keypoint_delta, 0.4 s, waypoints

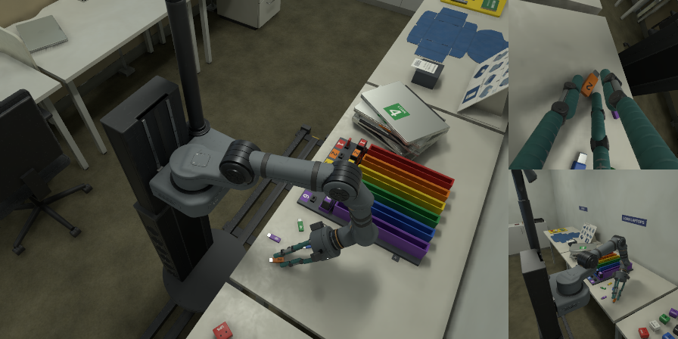R 96 1168 515, -80 60 -2, -60 -80 -1, 33. Base. Camera 1192, 0 79 61, 100 0 0

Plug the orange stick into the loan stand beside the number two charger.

R500501500480475499519527499 B500500500
